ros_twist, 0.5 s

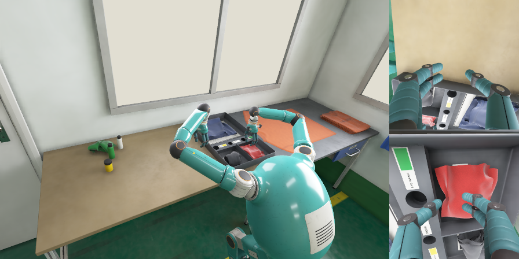R 465 -197 860, -16 1 -99, -99 1 16, 38, tips 0 -32 146, 12 23 147, -12 23 147. L 508 209 950, 0 0 -100, 98 18 0, 42, tips 0 30 146, 12 -29 147, -12 -29 147. Base. Camera -348 790 1727, 71 -44 -55, -48 -87 8

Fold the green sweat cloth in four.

right_twist: {linear: {x: -0.034, y: 0.006, z: 0.105}, angular: {x: -0.01, y: -0.15, z: 0.00}}
right_gripper: {position: 0.038}
right_thumb: {thumb_x: 0.000, thumb_y: 0.006, thumb_z: -0.002}
right_index: {index_x: 0.000, index_y: 0.009, index_z: 0.000}
right_middle: {middle_x: 0.000, middle_y: 0.009, middle_z: 0.000}
left_twist: {linear: {x: 0.000, y: 0.000, z: 0.000}, angular: {x: 0.00, y: 0.00, z: 0.00}}
left_gripper: {position: 0.043}
left_thumb: {thumb_x: 0.000, thumb_y: 0.000, thumb_z: 0.000}
left_index: {index_x: 0.000, index_y: 0.000, index_z: 0.000}
left_middle: {middle_x: 0.000, middle_y: 0.000, middle_z: 0.000}
cmd_vel: {linear: {x: 0.000, y: 0.000}, angular: {z: 0.000}}
